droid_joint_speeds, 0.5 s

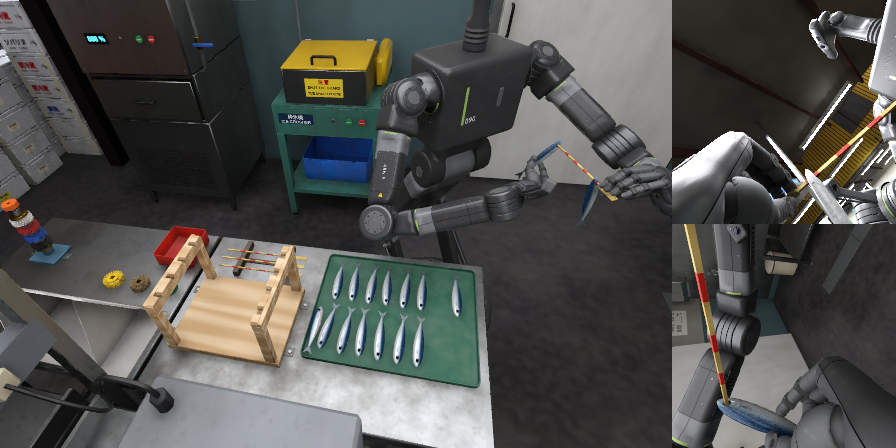R joints 30 30 -45 116 109 -64 77, 247 55 257, -71 65 27, 35 66 -67, 8, tips 16 30 125, 15 61 126, 6 45 63, -10 43 56, -22 42 51. L joints 57 17 -46 55 -17 94 83, 456 18 327, -37 -91 -17, 27 7 -96, 0, tips 14 -42 124, 21 -55 126, 4 -54 125, -12 -52 122, -27 -51 110. Torso joints 380. Base. Camera 834 -751 876, -69 26 -68, 41 91 -7

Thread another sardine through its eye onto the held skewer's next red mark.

[0.05, 0.00, 0.04, -0.11, 0.08, -0.07, -0.06, 1.00, 0.000, 0.000, 0.000, 0.000, 0.000, 0.000, 0.000, 0.000, 0.000, 0.000, 0.000, 0.000, 0.000, 0.000, 0.000, 0.00, 0.00, 0.00, 0.00, 0.00, 0.00, 0.00, 1.00, 0.000, 0.000, 0.000, 0.000, 0.000, 0.000, 0.000, 0.000, 0.000, 0.000, 0.000, 0.000, 0.000, 0.000, 0.000, 0.000, 0.000, 0.000, 0.000]
